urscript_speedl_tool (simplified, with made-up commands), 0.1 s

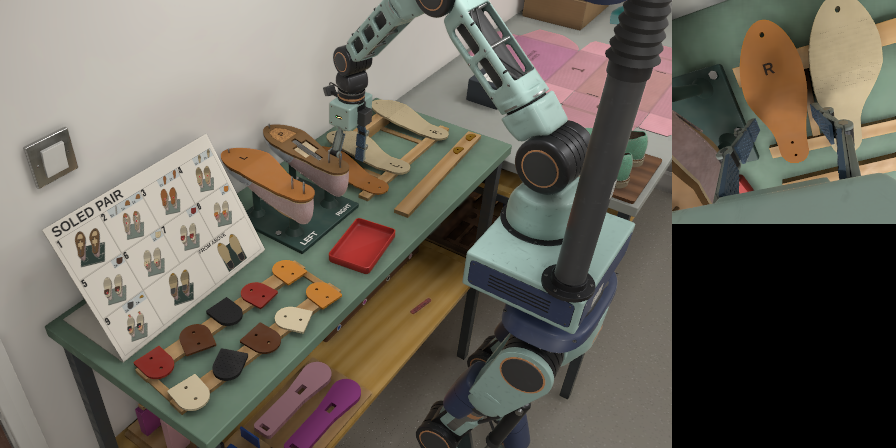R 32 958 1439, -2 100 1, 59 1 81, 90. Base. Camera 1006, 0 62 78, 100 0 0

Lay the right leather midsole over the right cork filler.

speedl(in_tool([0.003, 0.002, 0.026, -0.02, -0.02, 0.00]), a=5)
rq_move(123)
set_base([0.000, 0.000, 0.00])
